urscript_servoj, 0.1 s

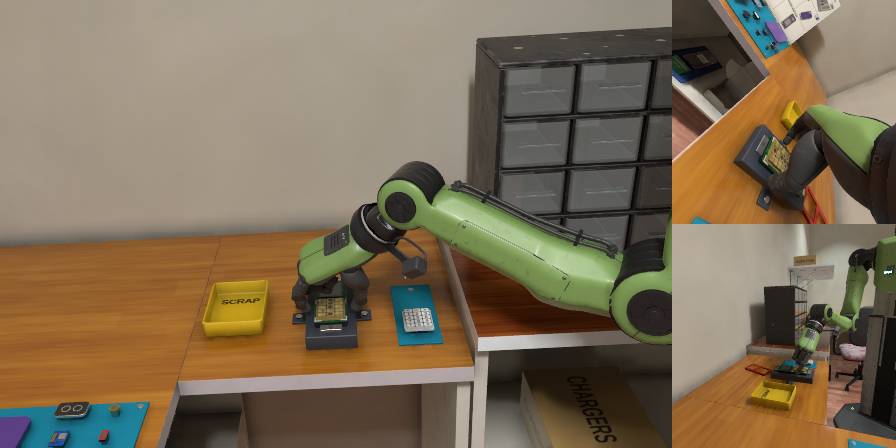R joints 17 -1 94 -67 -34, 594 -168 41, 18 -32 -93, 89 45 2, 35, tips 15 13 124, 15 81 125, 6 44 75, -10 40 66. Torso joints 710. Base. Camera 208 530 560, 42 -79 -44, -89 -44 -6
servoj([0.2925, -0.0144, 1.6323, -1.1770, -0.5896])
rq_move(163)
set_thumb([0.015, 0.013, 0.124])
set_index([0.015, 0.081, 0.125])
set_middle([0.006, 0.044, 0.075])
set_ring([-0.010, 0.040, 0.066])
set_torso([0.710])
set_base([0.000, 0.000, 0.0000])

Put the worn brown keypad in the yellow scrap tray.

rq_move(178)
set_thumb([0.015, 0.017, 0.124])
set_index([0.015, 0.077, 0.125])
